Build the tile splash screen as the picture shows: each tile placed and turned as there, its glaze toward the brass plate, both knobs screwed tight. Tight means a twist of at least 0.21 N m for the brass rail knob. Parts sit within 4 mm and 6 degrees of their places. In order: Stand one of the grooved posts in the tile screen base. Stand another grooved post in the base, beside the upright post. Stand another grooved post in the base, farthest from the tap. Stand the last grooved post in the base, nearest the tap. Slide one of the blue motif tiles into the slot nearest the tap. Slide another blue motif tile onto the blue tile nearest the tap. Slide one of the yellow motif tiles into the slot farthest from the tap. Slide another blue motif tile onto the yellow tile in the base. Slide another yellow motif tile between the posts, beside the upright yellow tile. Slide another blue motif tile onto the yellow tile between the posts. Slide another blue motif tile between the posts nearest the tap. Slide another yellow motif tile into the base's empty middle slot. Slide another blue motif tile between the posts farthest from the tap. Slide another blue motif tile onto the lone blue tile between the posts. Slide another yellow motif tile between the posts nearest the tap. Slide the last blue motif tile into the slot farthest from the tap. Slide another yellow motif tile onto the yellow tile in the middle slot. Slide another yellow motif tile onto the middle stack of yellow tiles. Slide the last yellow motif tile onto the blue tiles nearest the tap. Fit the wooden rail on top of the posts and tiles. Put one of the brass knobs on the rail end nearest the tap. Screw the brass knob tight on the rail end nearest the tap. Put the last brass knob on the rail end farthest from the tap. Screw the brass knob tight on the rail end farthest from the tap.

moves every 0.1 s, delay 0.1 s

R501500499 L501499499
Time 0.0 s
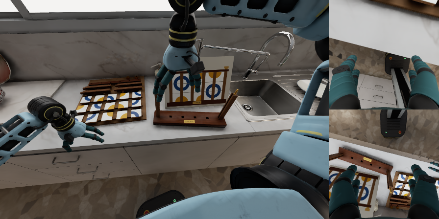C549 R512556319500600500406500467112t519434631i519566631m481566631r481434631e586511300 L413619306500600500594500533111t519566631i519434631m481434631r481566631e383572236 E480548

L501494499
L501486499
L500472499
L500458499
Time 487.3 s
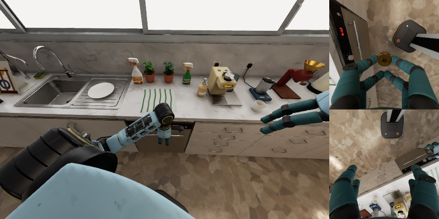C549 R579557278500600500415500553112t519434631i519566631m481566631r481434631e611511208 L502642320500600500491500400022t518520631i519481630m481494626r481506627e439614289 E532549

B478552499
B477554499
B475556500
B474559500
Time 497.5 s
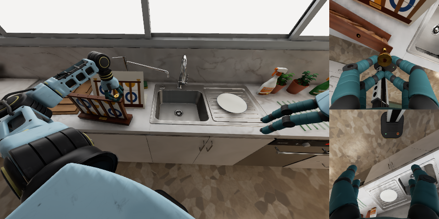C549 R579557278500600500415500553112t519434631i519566631m481566631r481434631e610511208 L433611369502600499595498531022t518520631i519481630m481494626r481506627e398564301 E532549

L498500504
L499501502
L500502499
L501503498
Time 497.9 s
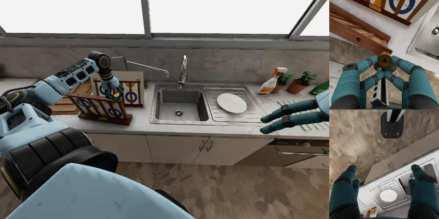C549 R579557278500600500415500553112t519434631i519566631m481566631r481434631e610511208 L432612371502600499595498531022t518520631i519481630m481494626r481506627e398562302 E532549

L501503498
L500504498
L500505498
L500506498
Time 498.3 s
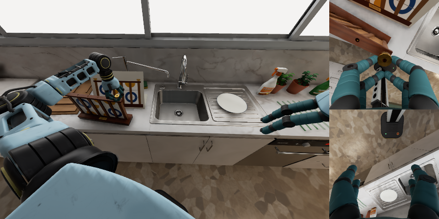C549 R579557278500600500415500553112t519434631i519566631m481566631r481434631e610511208 L432613371502600499595498531022t518520631i519481630m481494626r481506627e398562302 E532549

L500506498
L500505498
L500504498
L501504498
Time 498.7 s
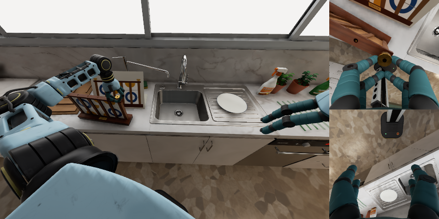C549 R579557278500600500415500553112t519434631i519566631m481566631r481434631e610511208 L432616371502600499595498531022t518520631i519481630m481494626r481506627e398562302 E532549

L501503498
hold
L500501498
hold
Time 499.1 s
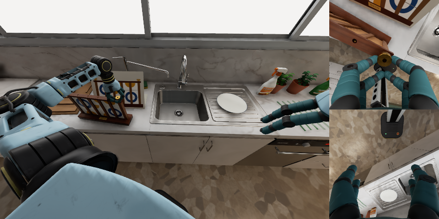C549 R579557278500600500415500553112t519434631i519566631m481566631r481434631e610511208 L432617371502600500595498531022t518520630i519481630m481494626r481506627e398562302 E532549

hold
L500501498500505500500
L498501497500512500500
L496501497500524500500
L494501497500536500500
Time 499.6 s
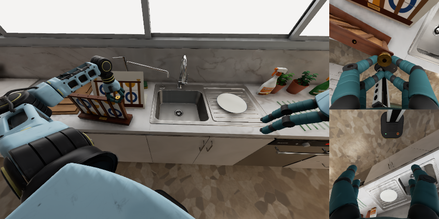C549 R579557278500600500415500553112t519434631i519566631m481566631r481434631e610511209 L432617371502600500596498527022t518520630i519481630m481494626r481506627e398563302 E532549

L492501498500551500500
L490501499500564500500e500496502
L489501502500573501500
L490501504500577501500
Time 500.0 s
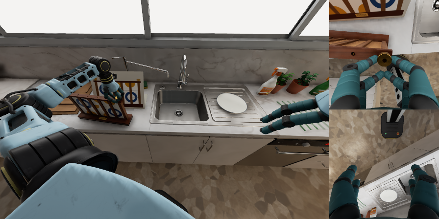C549 R579557278500600500415500553112t519434631i519566631m481566631r481434631e610511209 L430617371502600499598498480022t518520630i519481630m481494626r481506627e398564301 E532549

L491500506500578501500
L493501507500579500500
L495501509499579500500
L497501510500579501500
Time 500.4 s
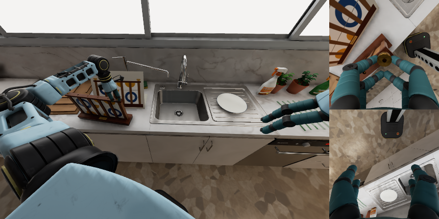C549 R579557278500600500415500553112t519434631i519566631m481566631r481434631e610511208 L427617373500600499551499414022t518520630i519481630m481494626r481506627e398560303 E532549

L499500510500579501500
L502500509500579501500
L504500509500579501500
L506501508500579501500e510478511
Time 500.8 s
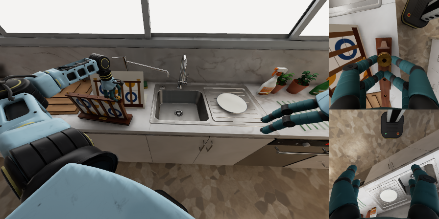C549 R579557278500600500415500553112t519434631i519566631m481566631r481434631e609511208 L426617377499600499468499405022t518519630i519481630m481494626r481506627e400552306 E532549

L508501506500579500500e509485509
L510501504500579500500
L511501502500579500500
L511501499501579500500
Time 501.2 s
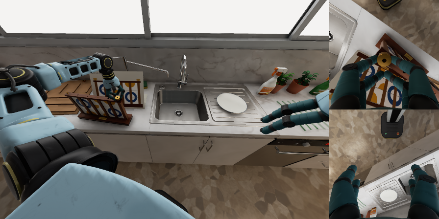C549 R579557278500600500415500553112t519434631i519566631m481566631r481434631e609511208 L429617380498600500408498462022t518519630i519481630m481494626r481506627e403547309 E532549

L511501497501579500500t501489496i499518493
L511501494501579500500i499518493
L510501492500579501500i499518493
L508501490500578501500i499518493
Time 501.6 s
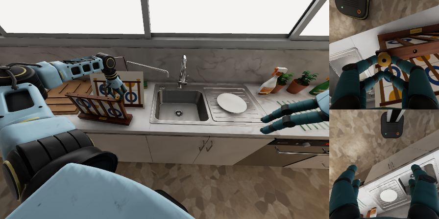C549 R579557278500600500415500553112t519434631i519566631m481566631r481434631e609511208 L432617380499600501410499544022t519519630i519481630m481494626r481506627e403546310 E532549

L506501488500578500500i499518493
L504501487500576500500
L502501488500566500500
L500501490500552500500
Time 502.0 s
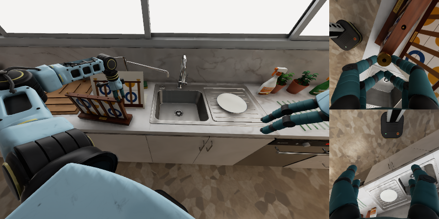C549 R579557278500600500415500553112t519434631i519566631m481566631r481434631e609511208 L435617377500600501474499596022t519519630i519481630m481494626r481506627e402549308 E532549

L499500494500533500500
L499500496500518499500
hold
hold
